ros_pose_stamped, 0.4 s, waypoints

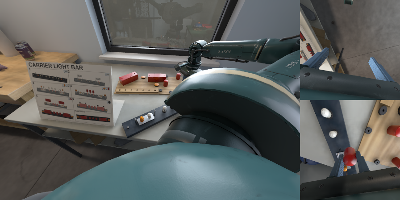R 206 -567 106, 0 -1 -100, 92 -38 0, 32. L 482 231 285, 0 0 -100, 0 100 0, 110. Base. Head -52 46. Camera 79 -63 475, 43 -55 -72, -78 -62 0
right_pose: {position: {x: 0.2061, y: -0.5669, z: 0.1063}, orientation: {x: 0.831, y: 0.556, z: -0.005, w: 0.005}}
right_gripper: {position: 0.0318}
left_pose: {position: {x: 0.4823, y: 0.2312, z: 0.2853}, orientation: {x: 0.000, y: -1.000, z: 0.000, w: 0.000}}
left_gripper: {position: 0.1100}
base: {forward: 0.0000, left: 0.0000, turn_left: 0.000}
head: {pan: -0.899, tilt: 0.800}

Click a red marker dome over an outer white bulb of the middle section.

right_pose: {position: {x: 0.1918, y: -0.4997, z: 0.1053}, orientation: {x: 0.831, y: 0.556, z: -0.001, w: 0.001}}
right_gripper: {position: 0.0240}
base: {forward: 0.0001, left: 0.0000, turn_left: 0.000}
